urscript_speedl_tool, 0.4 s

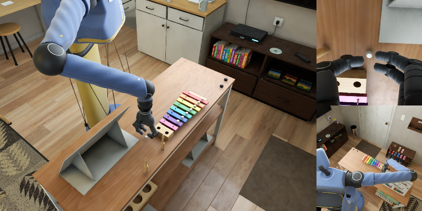R -62 1091 886, 0 100 -1, -79 0 61, 22, tips 0 -23 159, 15 22 160, -15 22 160. Base. Camera 1131, 0 70 72, 100 -1 0

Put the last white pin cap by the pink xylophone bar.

speedl(in_tool([0.001, -0.003, 0.076, -0.01, 0.00, 0.00]), a=5)
rq_move(218)
set_thumb([0.000, 0.000, 0.000])
set_index([0.000, 0.000, 0.000])
set_middle([0.000, 0.000, 0.000])
set_base([0.000, 0.000, 0.000])
